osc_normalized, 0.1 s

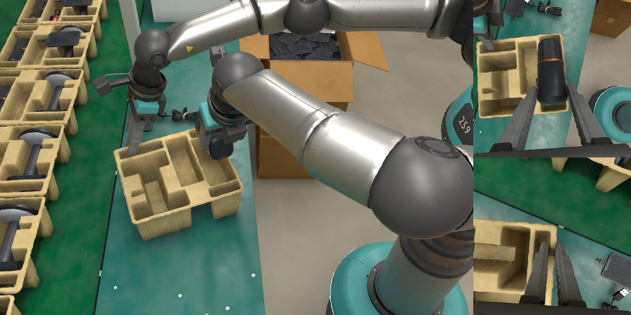R 647 -148 88, 33 12 -94, 31 -95 -1, 10. L 468 -67 185, 13 -39 -91, -95 -31 0, 44. Camera 466 472 759, -3 -65 -76, -100 5 0

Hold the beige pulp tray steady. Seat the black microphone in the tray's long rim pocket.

[0.000, 0.000, 0.000, 0.000, 0.000, 0.000, 0.81, 0.000, -0.005, -0.002, 0.000, 0.000, 0.000, 0.14]
